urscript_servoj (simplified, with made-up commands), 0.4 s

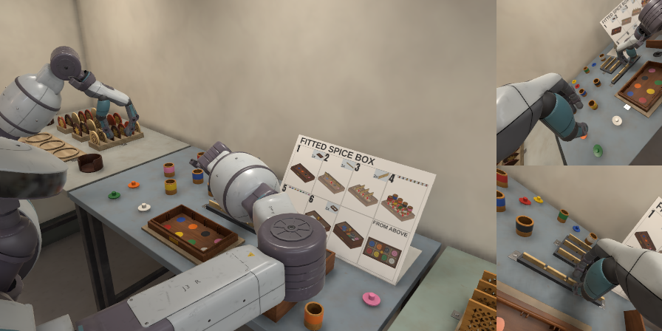R joints 130 1 -92 85 58 -74 73, 767 309 848, 0 0 -100, 95 30 1, 11, tips 21 42 153, 34 74 155, 9 73 155. L joints 5 75 76 115 88 -97 10, 496 620 1066, 0 0 -100, -100 0 0, 36, tips 21 -30 153, 30 -86 155, 6 -86 154. Torso joints 254. Base. Camera 238 -608 1511, 47 77 -43, 86 -51 1
right: servoj([2.2734, 0.0134, -1.6133, 1.4883, 1.0072, -1.2996, 1.2677])
right: rq_move(232)
right: set_thumb([0.021, 0.042, 0.153])
right: set_index([0.034, 0.074, 0.155])
right: set_middle([0.009, 0.073, 0.155])
left: servoj([0.0829, 1.3094, 1.3263, 2.0000, 1.5302, -1.6986, 0.1763])
left: rq_move(179)
left: set_thumb([0.021, -0.030, 0.153])
left: set_index([0.030, -0.086, 0.155])
left: set_middle([0.006, -0.086, 0.154])
set_torso([0.254])
set_base([0.000, 0.000, 0.0000])

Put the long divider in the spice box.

right: servoj([2.2592, 0.0132, -1.6199, 1.4879, 0.9924, -1.2927, 1.2730])
right: rq_move(255)
right: set_thumb([0.021, 0.048, 0.153])
right: set_index([0.034, 0.065, 0.155])
right: set_middle([0.009, 0.065, 0.155])
set_base([0.000, 0.000, -0.0002])
